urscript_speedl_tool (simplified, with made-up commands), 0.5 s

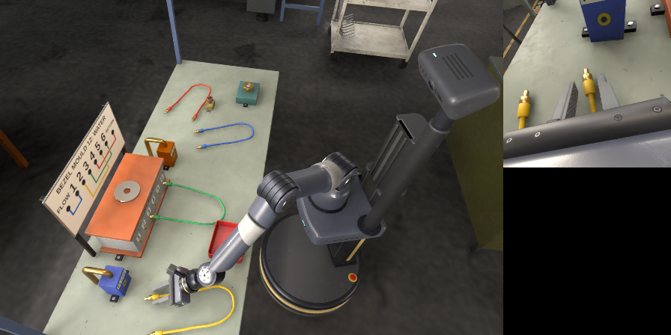R -271 1101 306, -83 55 -15, -17 1 98, 32. Base. Camera 1975, 3 79 61, 100 -4 0

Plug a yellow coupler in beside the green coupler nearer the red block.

speedl(in_tool([-0.011, 0.001, 0.015, 0.00, 0.00, 0.00]), a=5)
rq_move(255)
set_base([0.000, 0.000, 0.000])
